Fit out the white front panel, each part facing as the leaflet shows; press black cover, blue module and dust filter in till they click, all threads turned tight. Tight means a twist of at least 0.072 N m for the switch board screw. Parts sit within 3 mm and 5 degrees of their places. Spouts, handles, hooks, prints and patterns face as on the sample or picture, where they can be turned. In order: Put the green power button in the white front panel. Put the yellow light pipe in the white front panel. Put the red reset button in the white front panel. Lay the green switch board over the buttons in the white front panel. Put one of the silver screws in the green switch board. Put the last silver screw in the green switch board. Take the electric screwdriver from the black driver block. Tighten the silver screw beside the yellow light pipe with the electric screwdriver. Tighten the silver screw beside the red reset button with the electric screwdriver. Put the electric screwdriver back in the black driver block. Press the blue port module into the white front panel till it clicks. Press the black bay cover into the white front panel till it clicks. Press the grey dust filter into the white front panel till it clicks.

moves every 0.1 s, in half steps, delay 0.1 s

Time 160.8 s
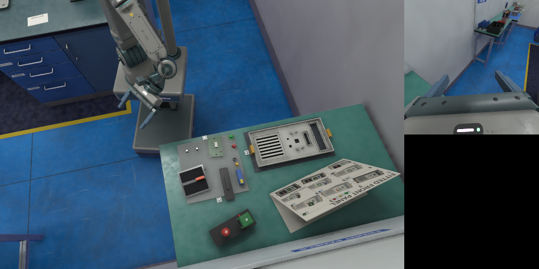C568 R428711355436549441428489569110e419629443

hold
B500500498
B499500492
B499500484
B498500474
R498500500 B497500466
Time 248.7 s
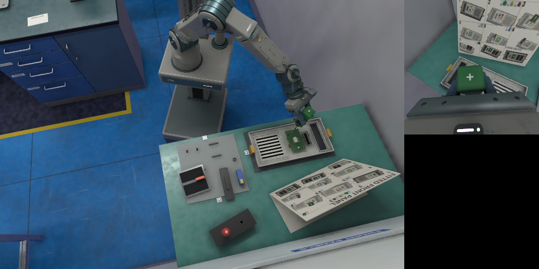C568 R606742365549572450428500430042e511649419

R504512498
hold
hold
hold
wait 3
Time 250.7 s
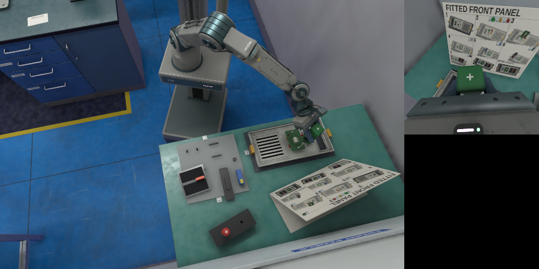C568 R611739344547571449426500432042e511657407

hold
hold
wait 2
R500502502
R500506502
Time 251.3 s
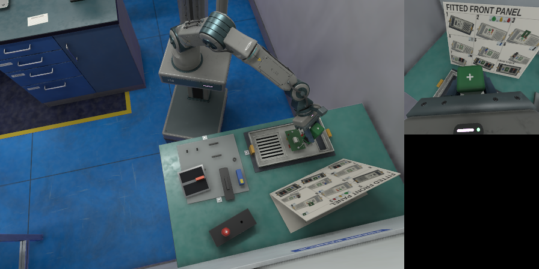C568 R611739344547571449426500432042e511657407

R500508502
R498506500
R498506500
R498504500
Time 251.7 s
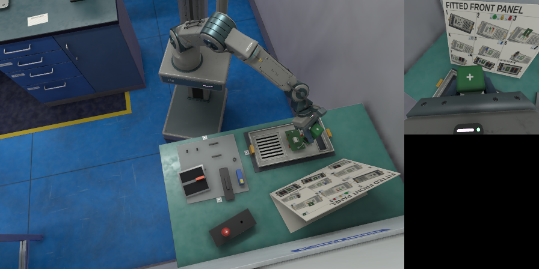C568 R611741344547571449426500432042e511658407

hold
hold
R500506498
R502512498
hold
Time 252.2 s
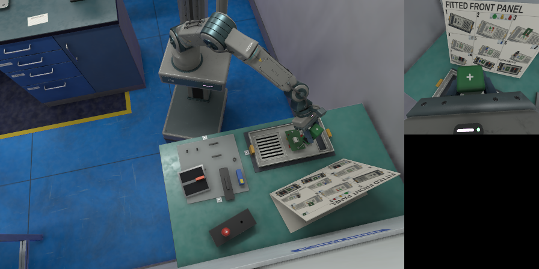C568 R611741344547571449426500432042e512658406

R502514498
hold
hold
hold
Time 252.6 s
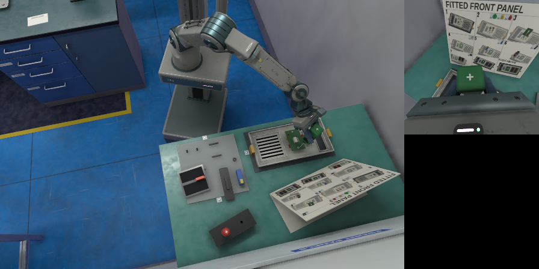C568 R611741345547571448426500432042e512658406

R502514496
hold
hold
hold
